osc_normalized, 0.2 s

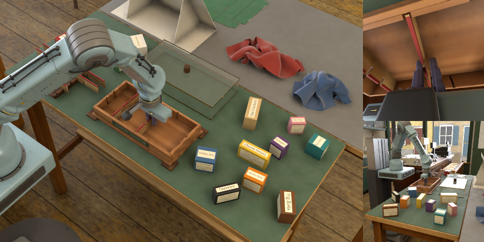R 488 -241 35, 0 0 -100, -1 -100 0, 12. Base. Camera -273 -897 1219, 53 37 -76, 60 -80 3

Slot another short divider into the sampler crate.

[0.000, 0.000, 0.000, 0.001, 0.007, -0.001, 0.50, 0.000, 0.000, 0.000]
